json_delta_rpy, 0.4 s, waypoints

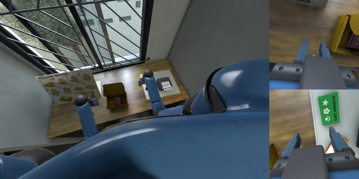R 496 -247 72, 21 -1 -98, -5 -100 0, 79. L 418 225 107, 21 -3 -98, -13 -99 0, 32. Base. Camera 90 -20 864, 42 -14 -89, -31 -95 0

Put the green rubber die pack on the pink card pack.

{"right": {"position": {"x": 49.6, "y": -54.1, "z": -8.0}, "rotation": {"roll": -0.3, "pitch": 0.1, "yaw": 1.2}}, "left": {"position": {"x": 0.7, "y": -0.1, "z": -0.8}}, "base": {"forward": -0.1, "left": -0.2, "turn_left": 0.0}}
